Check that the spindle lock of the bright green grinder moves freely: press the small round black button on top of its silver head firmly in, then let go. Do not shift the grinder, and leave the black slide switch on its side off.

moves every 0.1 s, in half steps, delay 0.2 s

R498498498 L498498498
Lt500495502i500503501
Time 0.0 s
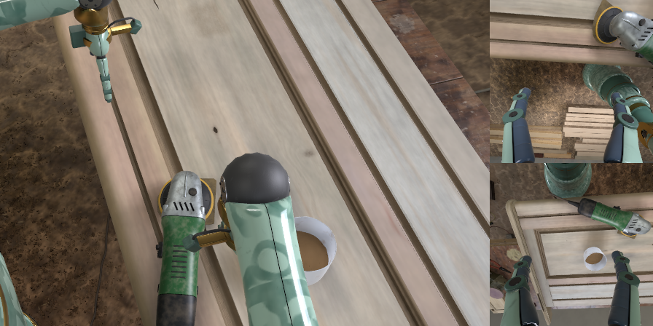C554 R519671334500600500464500593083t500451596i500549597e524639272 L466686419500600500536500407083t500550596i500451597e408663405

Lt500475507i500513505
Lt500454505i500528507
Lt500440493i500536505
Lt500449484i500532501
hold
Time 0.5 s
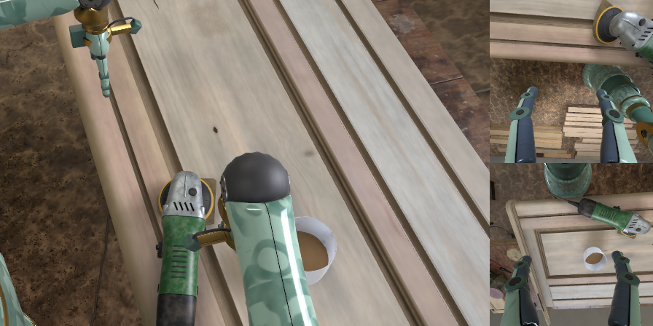C554 R519671334500600500464500593083t500451596i500549597e524639272 L466686419500600500536500407053t500526603i500462601e408663405

Lt500487492i500506500
Lt500493496i500510499
Lt500497497i500515494
Lt500508501i500517482
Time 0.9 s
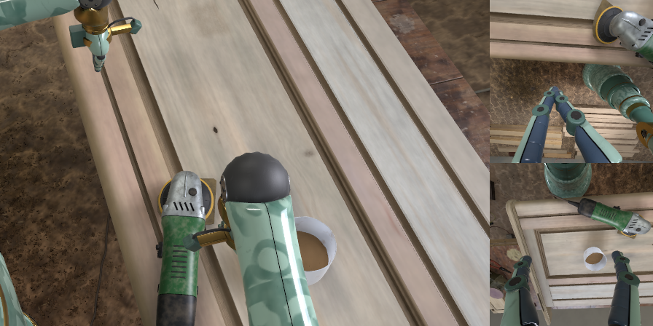C554 R519671334500600500464500593083t500451596i500549597e524639272 L466686419500600500536500407000t500485594i500479604e408663405

Lt500513501i500514471
Lt500513500i500509474
Li500506481
Li500499491
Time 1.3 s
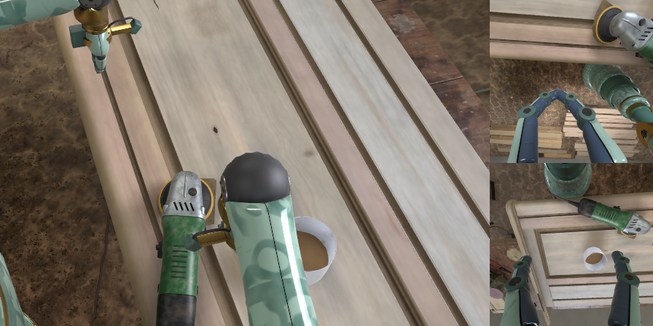C554 R519671334500600500464500593083t500451596i500549597e524639272 L466686419500600500536500407000t500492595i500485594e408663405

hold
Lt500500501
L506502491i500500499
L518508483498500498500i500501499
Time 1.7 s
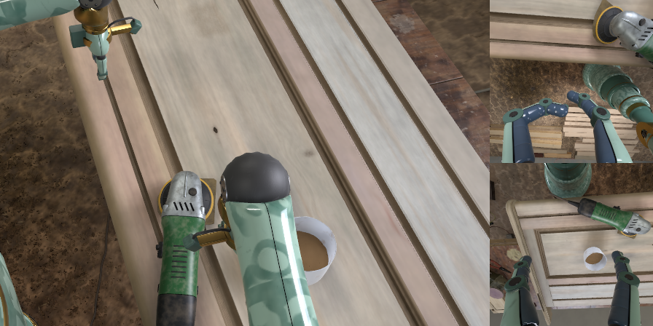C554 R519671334500600500464500593083t500451596i500549597e524639272 L466686419500600500536500407000t500501595i500492573e408663405

L534518472497502495500
L551528461495502493500
L563536454493502493500
L568540449491502492500
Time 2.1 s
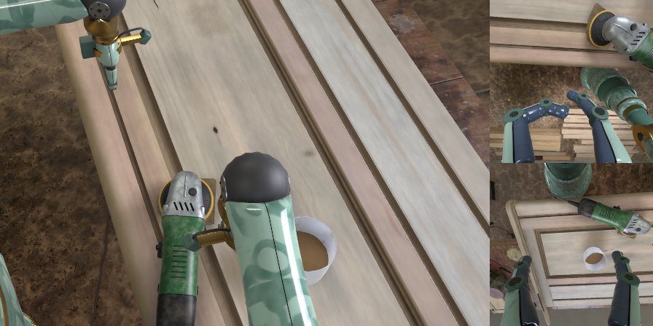C554 R519671334500600500464500593083t500451596i500549597e524639272 L472689416502600498535498406000t500500596i500493572e410662406

Re500500502 L570540445492500490500e551466508
L572540445492500490500
L568538449494502491500
L561536453494502491500e561470500
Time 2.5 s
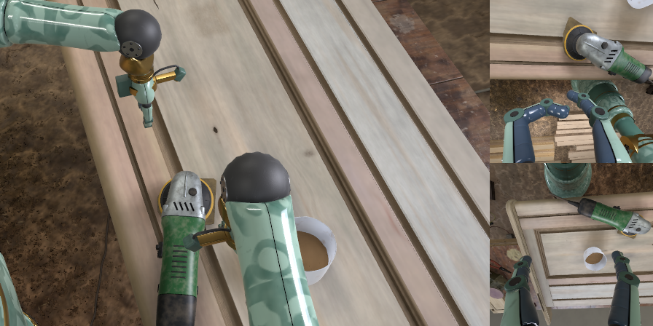C554 R519671334500600500464500593083t500451596i500549597e524638272 L487698405508599493534490406000t500500596i500493572e419657408

L551528461495502493500e556470497
L539520471497500495500e548476495
L522512480497500495500e534482495
L511504488e521490496
